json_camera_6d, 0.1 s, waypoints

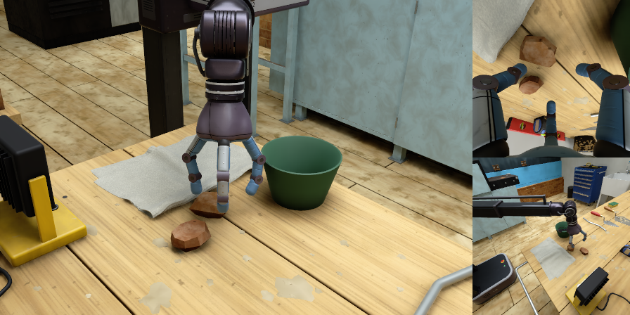R -20 55 843, -2 96 27, 87 15 -47, 85, tips 0 -50 147, 44 25 146, -44 25 147. Camera 1369, 1 -87 -49
{"arm": {"position": [-0.020, 0.055, 0.843], "rotation": [0.494, -0.223, 0.840, 0.869, 0.149, -0.472], "gripper": 0.085, "thumb": [0.000, -0.050, 0.147], "index": [0.044, 0.025, 0.146], "middle": [-0.044, 0.025, 0.147]}}

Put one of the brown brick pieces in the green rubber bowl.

{"arm": {"position": [-0.022, 0.055, 0.847], "rotation": [0.490, -0.225, 0.842, 0.871, 0.152, -0.467], "gripper": 0.083, "thumb": [0.000, -0.048, 0.147], "index": [0.042, 0.024, 0.146], "middle": [-0.042, 0.024, 0.147]}}
